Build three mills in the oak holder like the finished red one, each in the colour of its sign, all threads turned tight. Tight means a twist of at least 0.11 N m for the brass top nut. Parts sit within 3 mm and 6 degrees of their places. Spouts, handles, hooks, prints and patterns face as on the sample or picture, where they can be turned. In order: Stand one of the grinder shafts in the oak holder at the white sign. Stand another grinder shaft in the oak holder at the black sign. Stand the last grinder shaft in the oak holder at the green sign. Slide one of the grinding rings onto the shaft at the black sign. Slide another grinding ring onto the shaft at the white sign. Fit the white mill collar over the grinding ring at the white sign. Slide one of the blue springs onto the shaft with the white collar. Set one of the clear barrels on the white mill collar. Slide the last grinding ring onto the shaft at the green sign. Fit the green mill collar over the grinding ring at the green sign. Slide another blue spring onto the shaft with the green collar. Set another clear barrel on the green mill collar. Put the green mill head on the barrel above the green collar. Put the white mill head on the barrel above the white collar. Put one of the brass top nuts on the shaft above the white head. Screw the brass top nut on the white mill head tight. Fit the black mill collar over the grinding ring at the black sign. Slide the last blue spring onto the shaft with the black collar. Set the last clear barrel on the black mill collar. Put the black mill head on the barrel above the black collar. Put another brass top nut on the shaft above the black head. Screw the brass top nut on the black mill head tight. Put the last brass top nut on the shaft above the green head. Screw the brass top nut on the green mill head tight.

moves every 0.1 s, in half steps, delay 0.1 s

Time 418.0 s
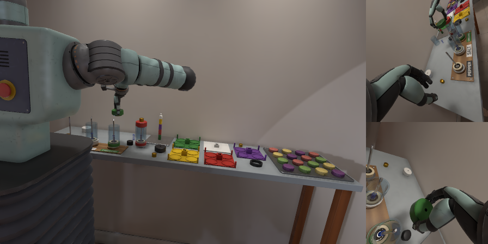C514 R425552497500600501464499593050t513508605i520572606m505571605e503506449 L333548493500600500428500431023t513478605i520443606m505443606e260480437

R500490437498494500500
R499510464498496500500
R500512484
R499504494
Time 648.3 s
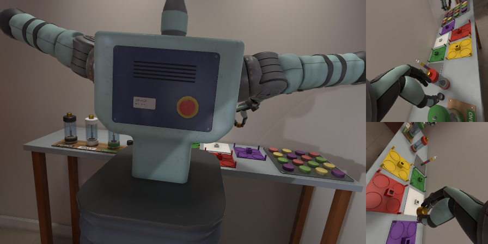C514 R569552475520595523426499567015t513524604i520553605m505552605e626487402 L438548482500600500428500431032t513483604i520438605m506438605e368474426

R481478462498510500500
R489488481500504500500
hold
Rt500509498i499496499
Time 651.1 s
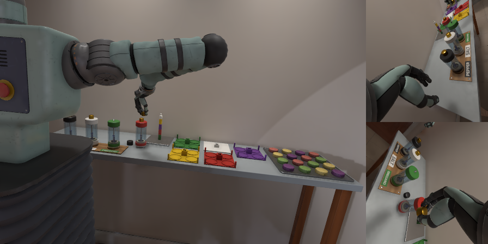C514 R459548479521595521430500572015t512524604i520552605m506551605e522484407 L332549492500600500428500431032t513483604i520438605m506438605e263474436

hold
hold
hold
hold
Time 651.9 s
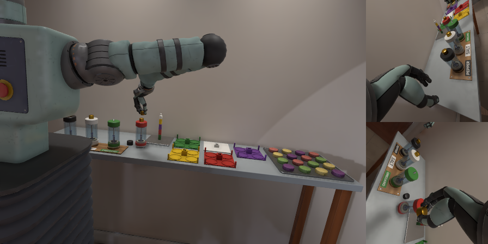C514 R459546479521596521430500572015t512524604i520552605m506551605e520483407 L332548492500600500428500431032t513483604i520438605m506438605e262474436

R464474505500506500500
R439486510500508500500e496574575
R419496515500510500500e483636599
R411506516500514500500e461628614
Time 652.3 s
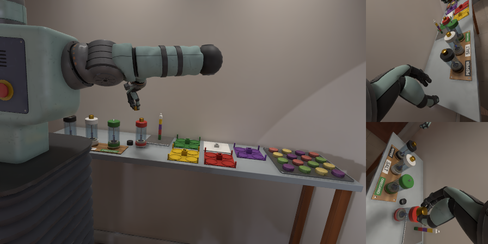C514 R446543481522596518435501576015t513524604i520552605m506551605e518498422 L332548492500600500428500431032t513483604i520438605m506438605e262474436

R411514516502514500500t501510498
R415524513502512500500t501511497i499495498
R424532508502512500500t502512497m499495498
R448534505502510500500
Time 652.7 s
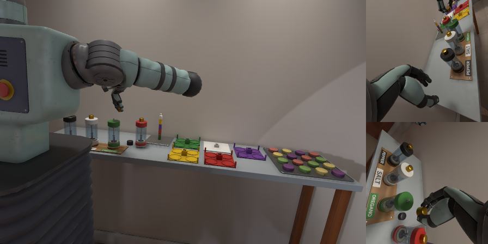C514 R428549484524596516443500582015t513524604i520552605m505552605e504513444 L332548492500600500428500431032t513483604i520438605m506438605e262474436

R474530501502506500500
R492516499t501509497i499495499
Rt500507498i499496499m500496499
hold
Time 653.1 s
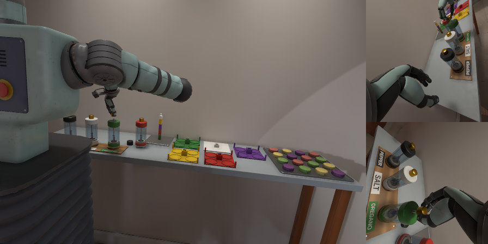C514 R424553485525595516445500584015t513524604i520553605m505551605e500517447 L332548492500600500428500431032t513483604i520438605m506438605e262474436

R502498498
hold
R502506500497500506500
R504512501496500513500
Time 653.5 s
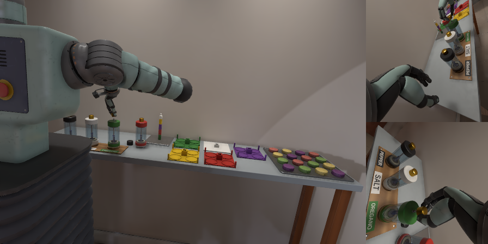C514 R424554485524596516445500583015t513524604i520553605m505551605e500517447 L332548492500600500428500431032t513483604i520438605m506438605e262474436

R504514499499500510500
R504514497
R502512498
R500512498t500506498i499497499m500497498
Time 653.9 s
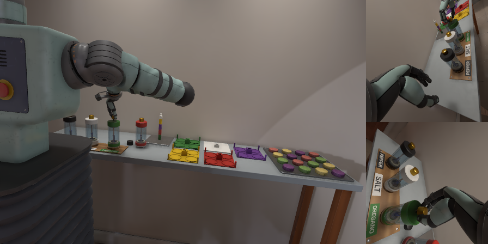C514 R425557485518597515445497584015t513524604i520553605m505552605e502521443 L332548492500600500428500431032t513483604i520438605m506438605e262474436

R500510498t500502500i500499500m500499500
Rt501500500i500501500m500501500
Rt501499500
Rt501498500i500502500m500502500
Rt500497500i500502500m500503500
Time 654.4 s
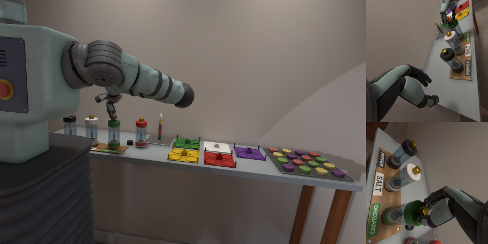C514 R425559485519597515445498584018t513523604i520554605m505553605e502522443 L332548492500600500428500431032t513483604i520438605m506438605e262474436

Rt500495500i500506500m500507500
Rt500495500i500507500m500508500
hold
Rt500498500
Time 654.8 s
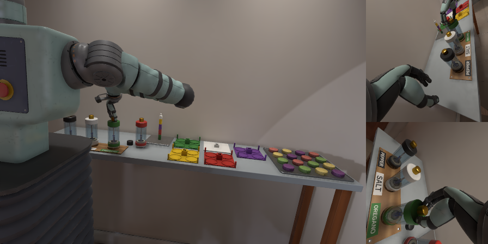C514 R425559485519597515445498584027t513519604i520559605m505558605e502522443 L332548492500600500428500431032t513483604i520438605m506438605e262474436

hold
hold
Ri500499500
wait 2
R502496500491500511500t500501500
R502494500483500520500t500506499i500498499m500498499
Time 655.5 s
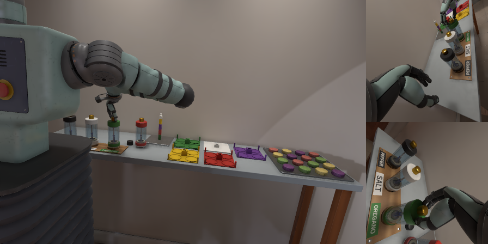C514 R425559485515598512445498584032t513517604i520561605m505562605e503521442 L332548492500600500428500431032t513483604i520438605m506438605e262474436

R502494500479500525500t500502500i500498500m501498500
R502494500481500525500t500503500
R502494498490500515500t500506499i500497500m500497499
Rt500501500i500499500m500499500
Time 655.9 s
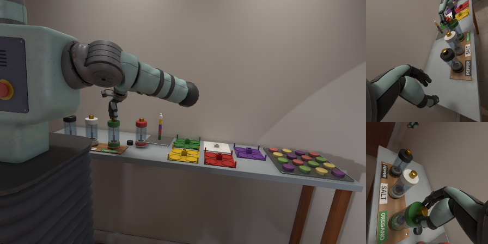C514 R424558485500600500445500584026t513521604i520559605m506559605e507520438 L332548492500600500428500431032t513483604i520438605m506438605e262474436

R500498498t500499500
Rt500499501i500498500m500499501
Rt500502500i500496500m500496500
Rt500503500m500495500
Rt500504500i500496500m500495500
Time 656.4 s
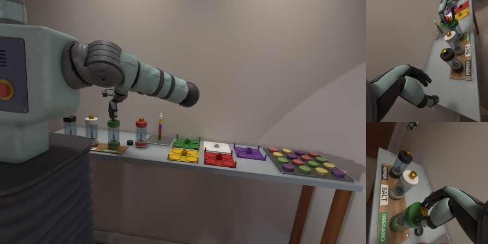C514 R424558485500600500445500584021t513522604i520556605m505557605e507520438 L332548492500600500428500431032t513483604i520438605m506438605e262474436

Rt500504500i500496500m500495500
Rt500499500i500496500m500495500
Rt499500500i499500500m500499500
Rt500505499i499499499m500499499
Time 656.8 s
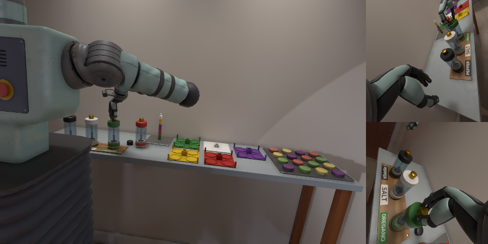C514 R424558485500600500445500584017t513522605i520553605m505552606e507520438 L332548492500600500428500431032t513483604i520438605m506438605e262474436

Rt501512497i499497499m500498498
Rt501514496i500495498m500495497
hold
Rt501511497i499494498
hold
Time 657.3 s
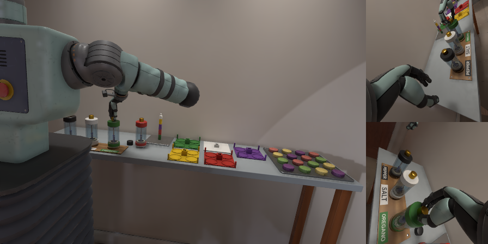C514 R424558485500600500445500584015t513525604i520553605m506552605e507520438 L332548492500600500428500431032t513483604i520438605m506438605e262474436

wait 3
R500496498500506500500
R502496498500532500500
R502496498500560500500
R500498498498584498500
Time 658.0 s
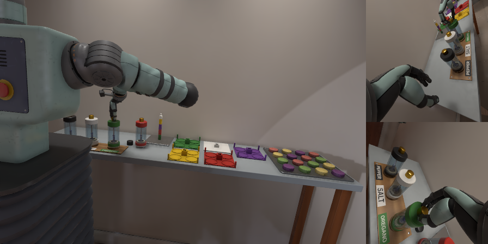C514 R425558485499600500466500594015t513525604i520553605m506552605e504521441 L332548492500600500428500431032t513483604i520438605m506438605e262474436

R498498498498596498500
R498496498502592498500
R500496498502576498500
R502496500502544498500
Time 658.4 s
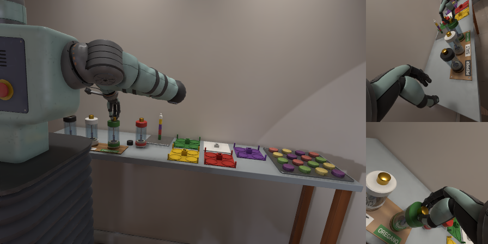C514 R424558485499600499531501595015t513525604i520553605m506552605e492518455 L332549492500600500428500431032t513483604i520438605m506438605e262474436

Rt501508498i500496499m499496499
Rt500503500i500499500m500499500
Rt500499500i500501500m500501500
Rt500499500i500501500
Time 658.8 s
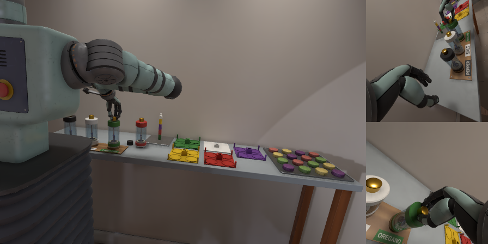C514 R424558485500600500537500593016t513524604i520553605m505553605e490516457 L332548492500600500428500431032t513483604i520438605m506438605e262474436

Rt500498500i500502500m500502500
Rt500498500i500503500m500503500
Rt500497500m500503500
hold
hold
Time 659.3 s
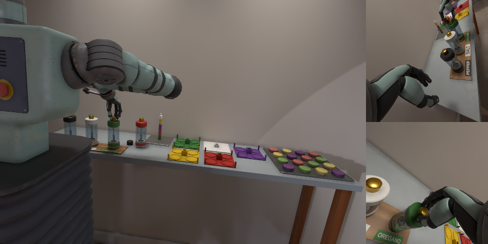C514 R424558485500600500537500593022t512521605i520556605m506556605e490516457 L332548492500600500428500431032t513483604i520438605m506438605e262474436

Ri500501500m500502500
hold
Ri500502500m500502500
R499498496500496500500
R499498496498470502500
R501498496498440502500
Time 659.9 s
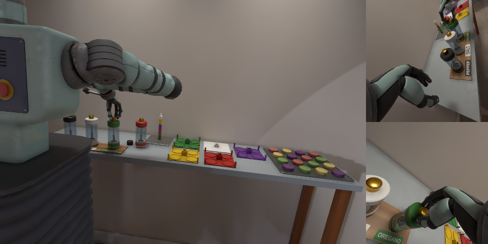C514 R424558485500600500536500593026t512520604i520558605m506559605e490516457 L332548492500600500428500431032t513483604i520438605m506438605e262474436

R504498497500418502500
R504496497502404502500
R504496497502396502500
R502496500502396502500
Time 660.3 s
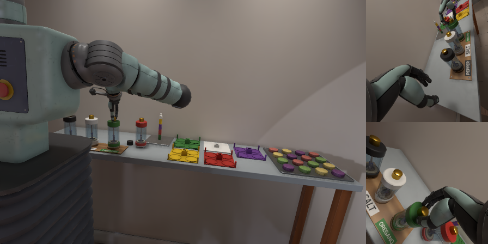C514 R424558485500600498470502595026t512520604i520559605m506559605e504522441 L332548492500600500428500431032t513483604i520438605m506438605e262474436

R500496500502396502500e526486470
R500496500500396502500
R500496500498398502500
R500496498498398502500e479504527
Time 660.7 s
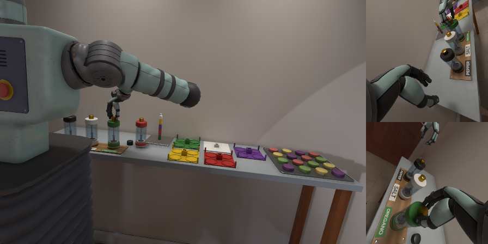C514 R425558485501600500416501554026t512520604i520559605m506559605e508519437 L332548492500600500428500431032t513483604i520438605m506438605e262474436

R500496498500396502500
R500496498500396502500
R500496498500396502500
R500496498500398500500
